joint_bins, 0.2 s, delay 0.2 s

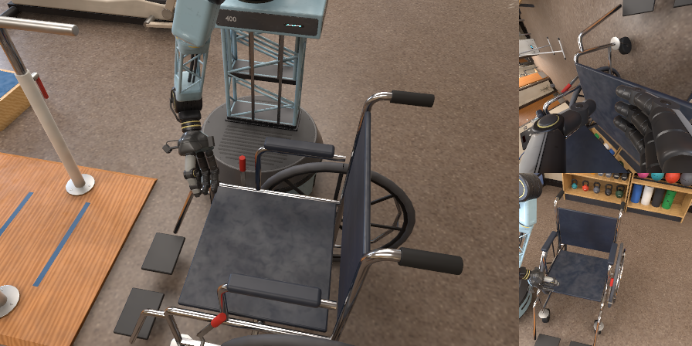R joints -3 68 -21 130 -36 -72 -148, 625 -50 597, 68 30 -67, -72 11 -68, 32, tips 0 -28 176, 30 26 178, 0 27 178, -30 27 178. Torso joints 421. Camera 1340 286 1523, -65 -14 -74, -21 98 0

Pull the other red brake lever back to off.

135 139 130 143 128 109 117 53 128 128 128 128 128 128 128 128 128 128 128 128 128
